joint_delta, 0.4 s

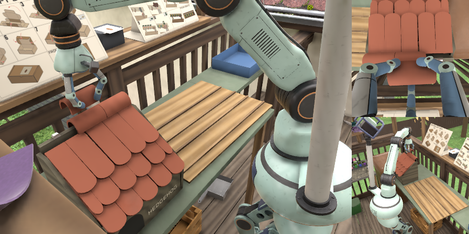R joints -27 29 60 -3 84 -16, 515 259 369, 0 0 -100, 73 68 0, 55, tips 0 -33 145, 26 8 144, -38 25 146. Torso joints 276. Base. Camera 21 723 728, 35 -74 -57, -91 -40 -4

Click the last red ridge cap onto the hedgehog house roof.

R454605331497563536485t500513496i485499495m525481492
